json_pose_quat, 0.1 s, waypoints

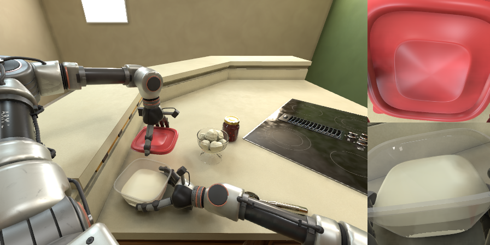R 328 385 955, -36 91 -20, 93 36 -8, 126, tips 0 -75 144, 23 76 145, 0 70 146, -23 67 148. L 452 506 1039, 4 2 -100, -86 -51 -4, 126, tips 0 94 133, 23 -87 139, 0 -87 138, -23 -87 139. Base. Camera 118 60 1426, 65 58 -50, 67 -75 0
{"right": {"position": [0.328, 0.385, 0.955], "rotation": [0.539, -0.458, -0.623, -0.334], "gripper": 0.126, "thumb": [0.000, -0.075, 0.144], "index": [0.023, 0.076, 0.145], "middle": [0.000, 0.070, 0.146], "ring": [-0.023, 0.067, 0.148]}, "left": {"position": [0.452, 0.506, 1.039], "rotation": [0.017, -0.870, 0.493, -0.013], "gripper": 0.126, "thumb": [0.000, 0.094, 0.133], "index": [0.023, -0.087, 0.139], "middle": [0.000, -0.087, 0.138], "ring": [-0.023, -0.087, 0.139]}, "base": [0.000, 0.000, 0.000]}

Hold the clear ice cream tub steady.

{"right": {"position": [0.329, 0.385, 0.956], "rotation": [0.538, -0.460, -0.623, -0.334], "gripper": 0.112, "thumb": [0.000, -0.060, 0.150], "index": [0.023, 0.065, 0.149], "middle": [0.000, 0.056, 0.149], "ring": [-0.023, 0.055, 0.149]}, "left": {"position": [0.394, 0.465, 1.043], "rotation": [0.014, -0.861, 0.509, -0.008], "thumb": [0.000, 0.083, 0.140], "index": [0.023, -0.082, 0.141], "middle": [0.000, -0.082, 0.141], "ring": [-0.023, -0.082, 0.141]}, "base": [0.000, 0.000, -0.001]}
